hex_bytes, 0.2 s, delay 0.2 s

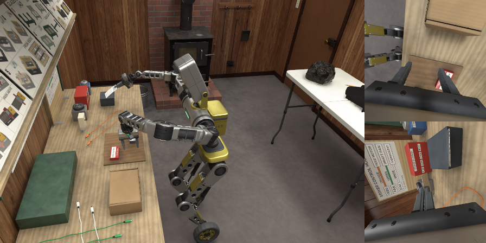R -481 1028 1909, -86 49 -14, 47 87 17, 0. L -268 1062 1243, 7 100 1, -98 7 -17, 68. Base. Camera 1214, 2 57 82, 100 -3 0

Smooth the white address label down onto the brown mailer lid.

58F7A884A83E68873BFFF80080080080080080062D800800800
